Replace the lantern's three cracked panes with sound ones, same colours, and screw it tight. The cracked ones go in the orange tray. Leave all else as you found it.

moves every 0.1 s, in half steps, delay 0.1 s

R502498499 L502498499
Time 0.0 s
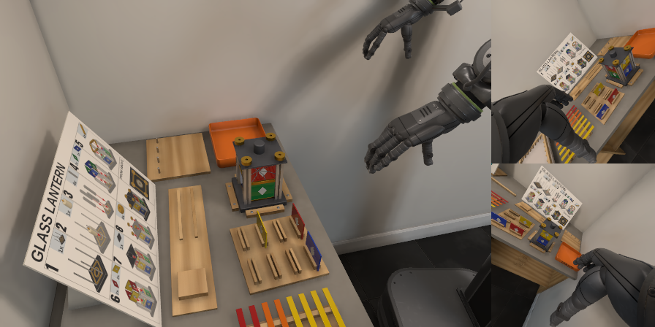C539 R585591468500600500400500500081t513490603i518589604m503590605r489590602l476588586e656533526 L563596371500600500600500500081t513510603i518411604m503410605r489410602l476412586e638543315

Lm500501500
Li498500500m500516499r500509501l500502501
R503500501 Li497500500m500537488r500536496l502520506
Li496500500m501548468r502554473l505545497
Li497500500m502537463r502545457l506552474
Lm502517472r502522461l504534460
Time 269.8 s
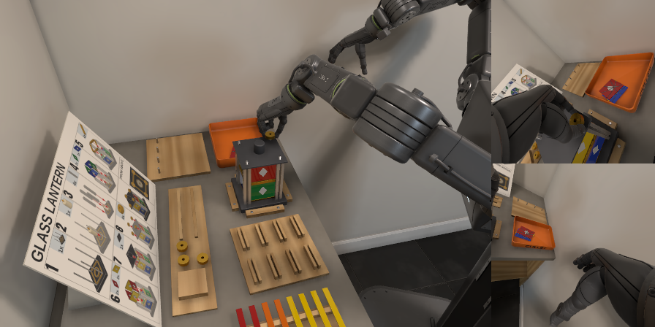C539 R568610492500600500415500553081t513490603i518589604m503590605r489590602l476588586e658563509 L512631441500600500596500473010t514477604i513446605m505462553r491464547l482465543e553572363

L501500497500546500500
L501498496500532500500
L501500496t500479493i504521492
Lt499493498i501507498
Lt499501500i500499500
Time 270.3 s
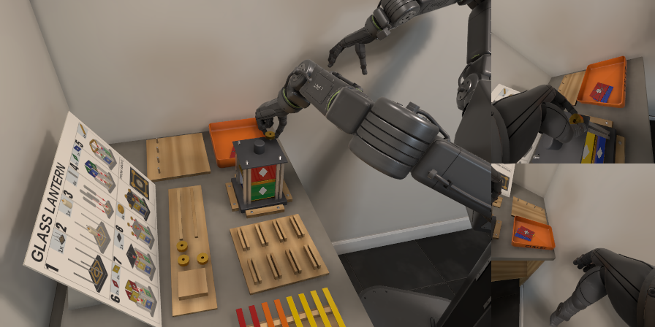C539 R568610492500600500415500553081t513490603i518589604m503590605r489590602l476588586e658563509 L513631442500600500587500450009t516476604i515446605m505462552r491464547l482465543e551575357

Lt499501500i498498500
Lt499502500i499498500
Lt499502500i499498500
Lt499502500i499497500
Lt500502500i500498500
Li500499500
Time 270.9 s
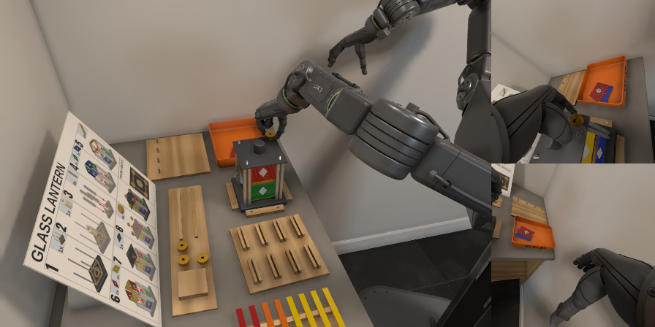C539 R568610492500600500415500553081t513490603i518589604m503590605r489590602l476588586e658563509 L512631442500600500587500450015t515480604i512442605m505462552r491464547l482465543e551575357

Lt499501500m500501503r500500501l500500501
L500498494t499500500m500501506r500501503l500501503
L491498478t498500500m500502506r501503504l501502504
L485498461m500501506r500501505l501502505e498498469
L502498449m500500502l500500502e501490458
L526496456m500500502r500500503l500500501e506482460
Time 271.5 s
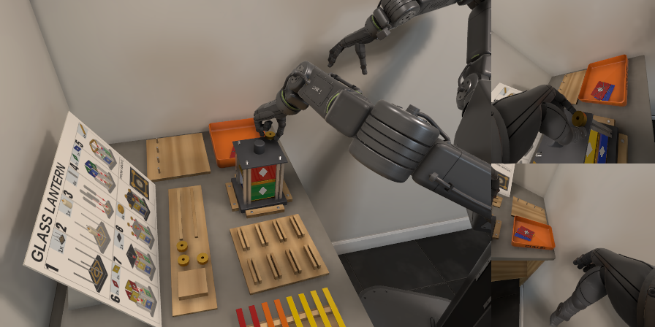C539 R568610492500600499415500553081t513490603i518589604m503590605r489590602l476588586e658563509 L511631439500600500587500451016t513481604i512441605m505464559r492467551l482467547e550575354

L530496494m500500502l500500501
L524496534r500500502l501501502
L531500555l500500501
L542500558m500499501l500500501
L511500560r500500501l500500501
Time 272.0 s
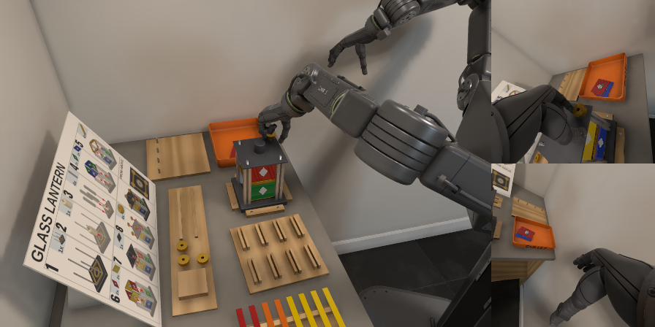C539 R568610491500600500415500553081t513490603i518589604m503590605r489590602l476588586e658563509 L515631438500600500587500451019t513481604i511435606m506464561r492466555l482467549e551573354

L466496551500502500500i502511499e498526558
L449496510t500499500
L460500467i500501500
L460502443i500499500
L460500442
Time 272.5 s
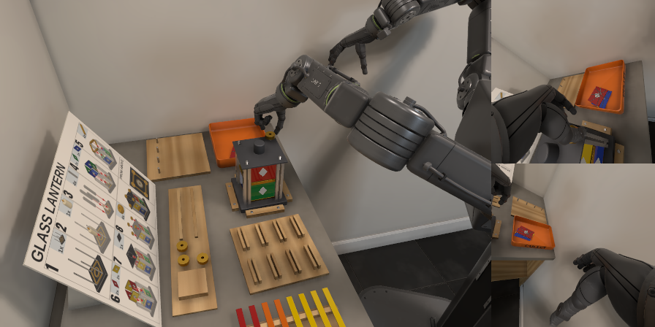C539 R568610492500600499415500553081t513490603i518589604m503590605r489590602l476588586e658563509 L511631446500600500587499450015t514481604i513442605m506464562r492466555l482468550e551576360

L495500439
L538500443t491490499e507474445
L554500484e513472481
L543498528t499499500
L542498551
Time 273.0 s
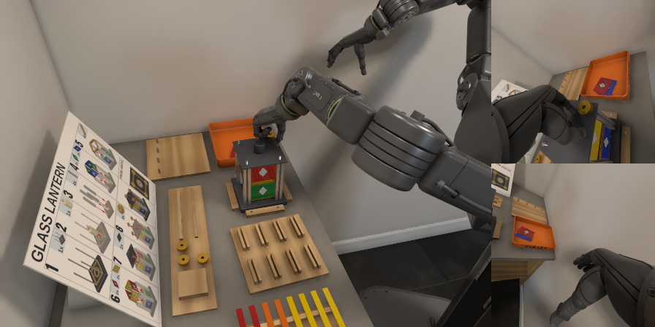C539 R567610491500600500415500553081t513490603i518589604m503590605r489590602l476588586e658563509 L512631435500600500587500450015t512480604i513441605m506464562r492466556l482468550e551573350

L543498555
L510498558i502509499
L464496550i502512499
L449498510i500504500
L460502467i500500501e493508479
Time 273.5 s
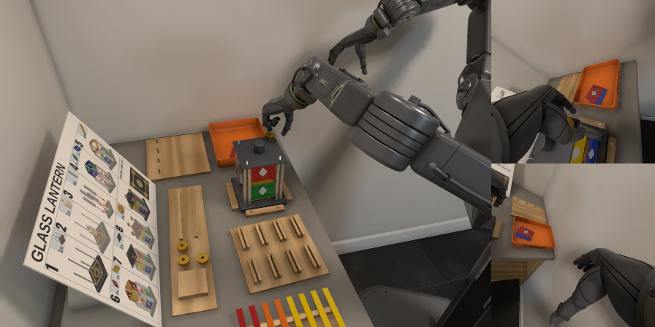C539 R569610492500600499415500553081t513490603i518589604m503590605r489590602l476588586e659563509 L516631446500600500587500450015t512480604i513441605m506464562r492466556l482468550e552574361

L462502443
L462498441i500499500
L495498439t493497500
L538500443t493491499
L553500483t497494499
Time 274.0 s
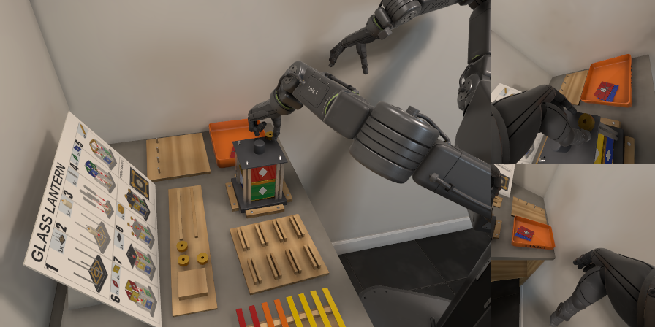C539 R569610492500600500415500553081t513490603i518589604m503590605r489590602l476588586e658563509 L508631438500600500587500450020t514485605i513441605m506464562r492466556l482468550e550576354

L543498528t499498500e509486527
L542498551
L543498555t501501500
L510498558i502508499
L464496550i502512499
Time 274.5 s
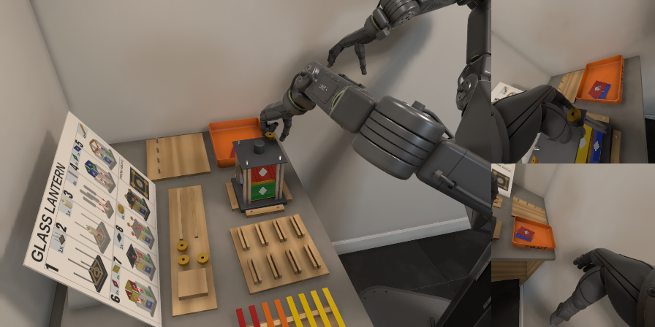C539 R568610491500600500415500553081t513490603i518589604m503590605r489590602l476588586e658563509 L517632441500600500587500450020t512480605i511432606m506464562r492466556l482467550e552572356

L449498510i500504500
L460502467i500501500
L462502443i500499500e490502457
L460498442t498500500i500499500e493502458
L495498439t493498500e498490450
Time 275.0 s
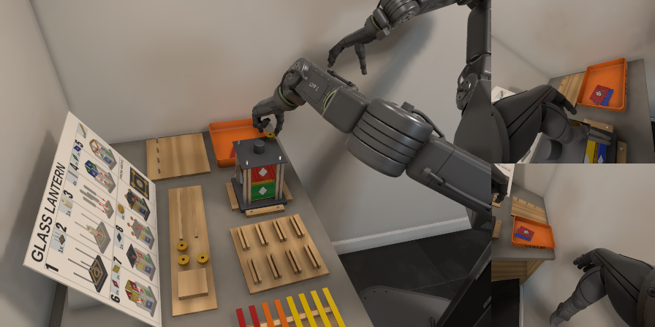C539 R568610492500600499415500553081t513490603i518589604m503590605r489590602l476588586e658563509 L510631443500600500587500450018t520483605i513442605m506464562r492466556l482468550e550576358

L538500443t492491499e507476445
L553502483t496494499
L543498528t499498500
L542498551
L545498555
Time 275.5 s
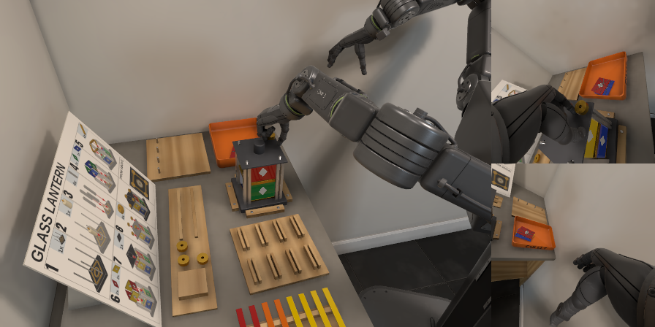C539 R568610491500600500415500553081t513490603i518589604m503590605r489590602l476588586e658563509 L514631436500600500587500450016t512480604i512440605m506464562r492466556l482467550e551573352

L510498558i502508499
L464498550i502511499
L447498511i500504500e493524523
L460502467i500501500e493506479
L462500443i499499500
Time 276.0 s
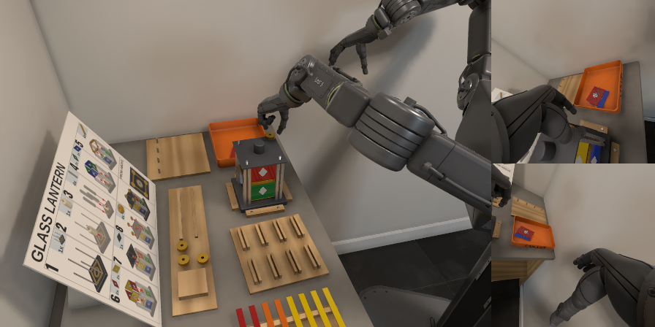C539 R569610492500600500415500553081t513490603i518589604m503590605r489590602l476588586e659563509 L513631447500600499587499450015t512480605i513442605m506464562r492466556l482467550e551576362

L455498445i500499500
L457498459t493498499
Lt490491499
Lt495489498
L500500500t499497500
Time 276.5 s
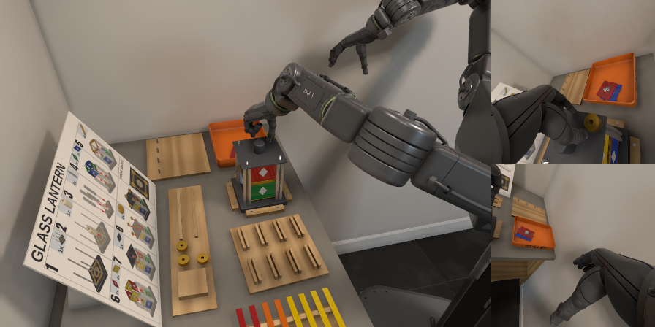C539 R568610491500600500415500553081t513490603i518589604m503590605r489590602l476588586e658563509 L505631438500600500587500450018t513483605i513441605m506464562r492466556l482468550e549577355

Lt501500500
hold
hold
hold
hold
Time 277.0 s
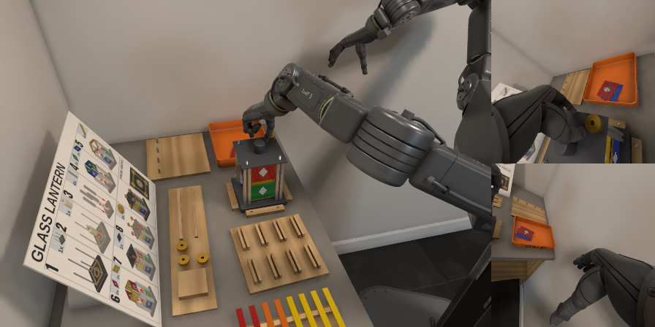C539 R568610492500600500415500553081t513490603i518589604m503590605r489590602l476588586e659563509 L505631439500600500587500450015t512480604i513441605m506464562r492466556l482467550e549577355

hold
hold
L539496477
L570498462
L566498485e512472479
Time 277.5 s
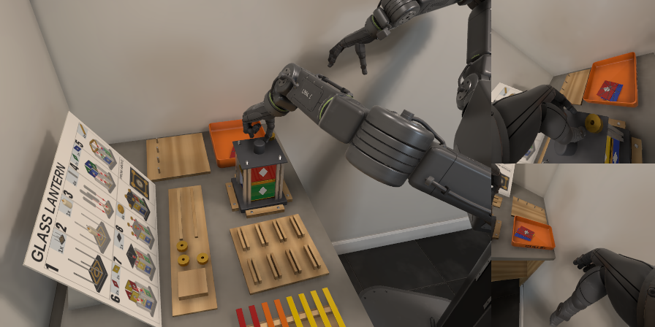C539 R568610492500600499415500553081t513490603i518589604m503590605r489590602l476588586e659563509 L506632438500600500587500450015t513480604i513441605m506464562r492466556l482467550e550577354

L544498526
L538500551
L543500555
L510500558i502508499
L464496550i502510499
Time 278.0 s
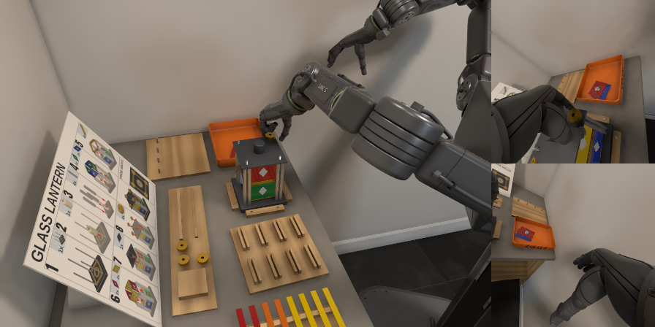C539 R567610491500600500415500553081t513490603i518589604m503590605r489590602l476588586e658563509 L516632441500600500587500450019t513480604i511433606m506464562r492466556l482467550e552573356

L449498510i500503500
L460502467i499500500e491508480
L462502443i499499500e492500456
L462498441i500499500
L495500439t493499500
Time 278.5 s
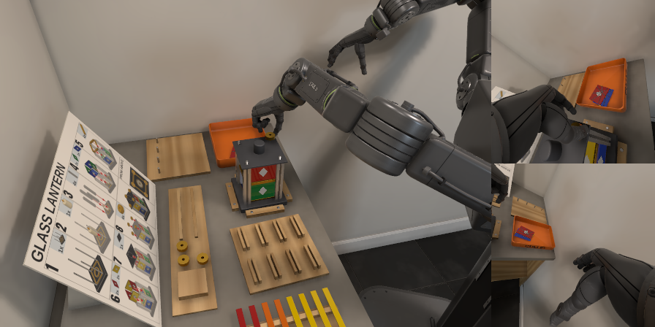C539 R568610492500600499415500553081t513490603i518589604m503590605r489590602l476588586e658563509 L510631444500600500587500450017t521482604i512441605m506464562r492466556l482468550e550576359

L538502441t489492499
L551502481t494492499
L542498526t498497500e508488525
L542496551e510490549
L543498555t501501500
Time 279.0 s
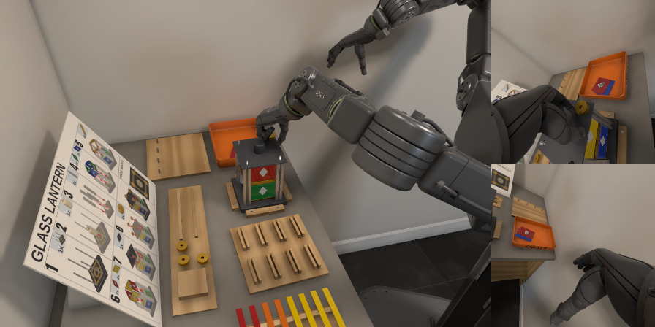C539 R568610491500600500415500553081t513490603i518589604m503590605r489590602l476588586e658564509 L514632436500600500587500450015t511480604i512440605m506464562r492466556l482468550e551574352

L510498556t501501500i502508499
L461498548i502510499
L446498509i500503500
L460502467
L463500445i499499500
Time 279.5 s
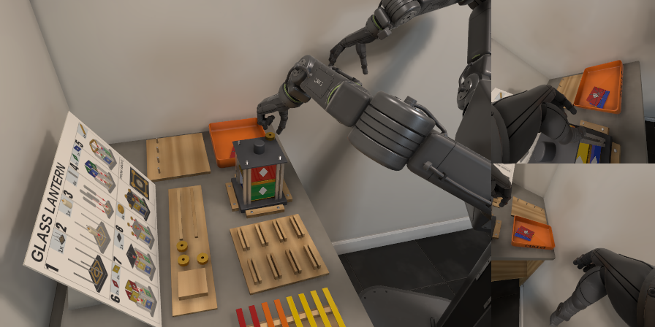C539 R568610492500600500415500553081t513490603i518589604m503590605r489590602l476588586e659563509 L512631447500600499587499450015t513480604i513442605m506464562r492466556l482467550e551576362

L462498441e493502458
L496500436t493499500e498488450
L537500439t490492499e507472445
L551500481t493492499
L541498529t497497500
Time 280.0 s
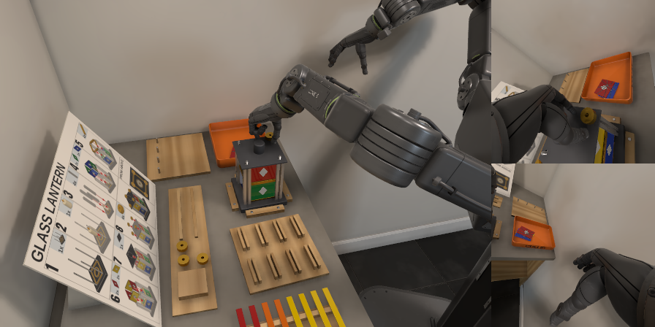C539 R568610491500600500415500553081t513490603i518589604m503590605r489590602l476588586e658563509 L510632436500600500587500450018t515483605i512441605m506464562r492466556l482467550e550575352

L543498553t499500500
L545500555t501501500
L510500556i502507500
L463498548t501500500i502510499
L446498509i501503500e495522523
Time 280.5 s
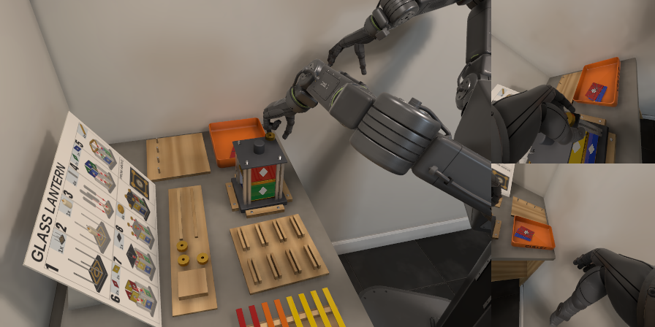C539 R568610492500600499415500553081t513490603i518589604m503590605r489590602l476588586e659563509 L517632444500600500587500450017t512481604i512439605m506464562r492466556l482467550e552573358

L460500467
L462500443i499499500
L462498441
L494500437t493499500i500499500
L538502441t489492499
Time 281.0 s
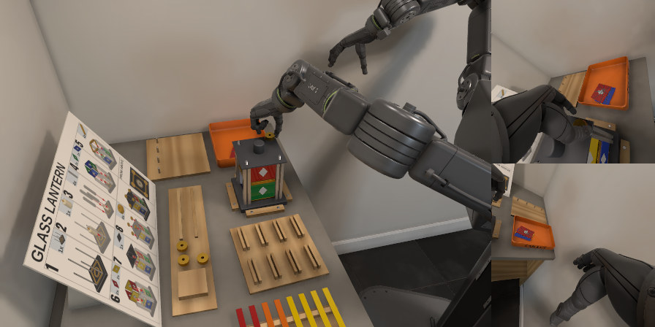C539 R569610492500600499415500553081t513490603i518589604m503590605r489590602l476588586e659563509 L509631442500600500587500450023t522488605i512441605m506464562r492466556l482467550e550576357

L551502481t493492499e510476480
L543498528t498497500
L542496551t501500500
L545498555i500501500
L510498556i502508499
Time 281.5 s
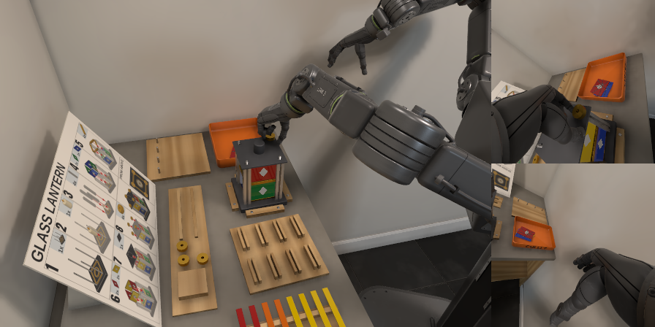C539 R568610491500600500415500553081t513490603i518589604m503590605r489590602l476588586e658564509 L514632439500600500587500451019t512480604i511434606m506464562r492466556l482467550e551573354

L461498548i501510499
L446498509i500503500
L460500467e491508480
L463500445i500499500e493498458
L462498441
